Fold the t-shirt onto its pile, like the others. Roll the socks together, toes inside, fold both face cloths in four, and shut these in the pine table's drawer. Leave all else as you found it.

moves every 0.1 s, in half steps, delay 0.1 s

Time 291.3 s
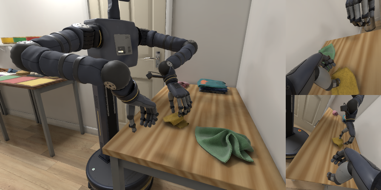C519 R492566367499600500560500580034t515522624i521571625m504572625r487572622l472574609e408507373 L533574410505599487460514591043t515482624i521424625m504424625r487424622l472422609e569509501

L487482530488508493500r500498500e515498531
L489482529488508496500t500502500e513500532
L491490518492506497500l500499500e507500518
L498496506
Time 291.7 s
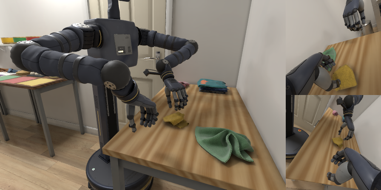C519 R492566367499600500560500580034t515522624i521571625m504572625r487572622l472574609e408507373 L531570417508597478466524591047t515484624i521422625m504422625r487421622l472420609e572509508

hold
hold
B500500501
B503500509
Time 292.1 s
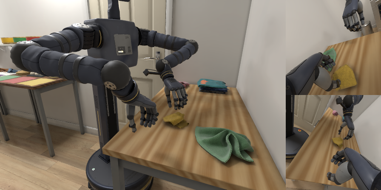C519 R492566367499600500560500580034t515522624i521571625m504572625r487572622l472574609e408507373 L531570417509597477467524591048t515484624i521422625m504422625r487421622l472419609e572509508

B509500525
R504502501 B514501543
R510502500500500500500 L507504501 B518501556
B521501562
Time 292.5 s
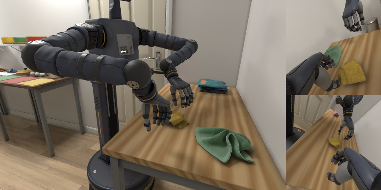C519 R508566369500600500552500585034t515522624i521571625m504572625r487572622l472574609e420507368 L542570422511597478459524588048t515484624i521422625m504422625r487421622l472419609e574509515

L502500504 B522501564
B521501561
B518501552
B513501539
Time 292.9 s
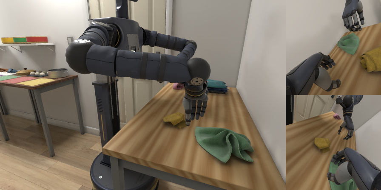C519 R541566378500600500536500593034t515522624i521571625m504572625r487572622l472574609e455507361 L564570437514597481443524578048t515484624i521422625m504422625r487421622l472419609e578509534

L497498500 B507500522
R494498499 L496498498
R491498497 L493498497500500500500
hold
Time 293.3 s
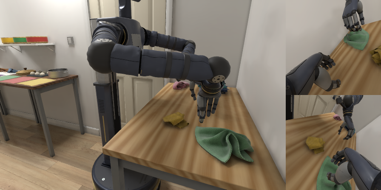C519 R550566382500600500530500595034t515522624i521571625m504572625r487572622l472574609e469507359 L570570442515597481438524575048t515484624i521422625m504422625r487421622l472419609e578509542

hold
L503500501
hold
hold
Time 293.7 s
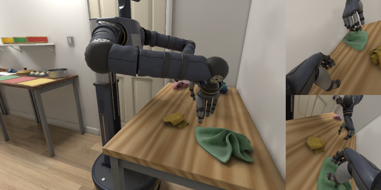C519 R550566381500600500530500595034t515522624i521571625m504572625r487572622l472574609e468507359 L570570441515597481438524575048t515484624i521422625m504422625r487421622l472419609e578509541

hold
E495496
E484484
E474474
